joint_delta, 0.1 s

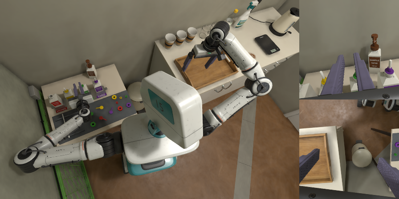R joints 156 49 -119 94 -48 111 -138, 362 -288 521, 0 0 -100, 0 100 0, 128. L joints 38 94 -66 141 -10 -59 -79, 483 397 283, 93 20 -32, 20 -98 -2, 21. Torso joints 401. Base. Camera -61 155 1231, 36 -19 -91, -22 -97 12

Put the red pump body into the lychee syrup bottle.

R503504500504500500501500 L500501500503500498500500 B511501537
